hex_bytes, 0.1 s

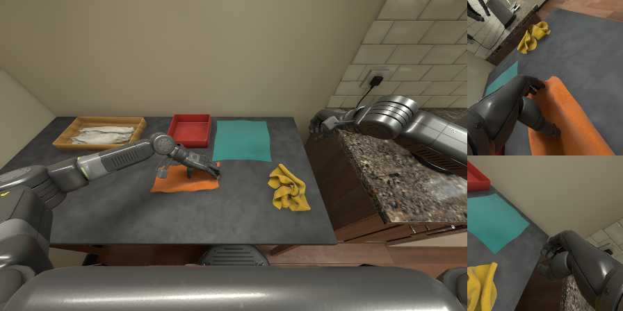R 287 390 388, -2 99 14, -13 -14 98, 22, tips 15 29 124, 21 65 125, 4 65 125, -13 65 122, -28 67 109. L -131 580 328, 1 100 0, -100 1 0, 96, tips 15 10 123, 21 -102 125, 4 -107 124, -13 -97 122, -28 -97 106. Base. Head 0 53. Camera 593, 0 80 60, 100 0 0

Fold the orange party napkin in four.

800800800800800800C638008008008008008008008008008008008008008008008047FD8028008008000E97FD7B481280080080080083B7FE800800800800800800800800800800800
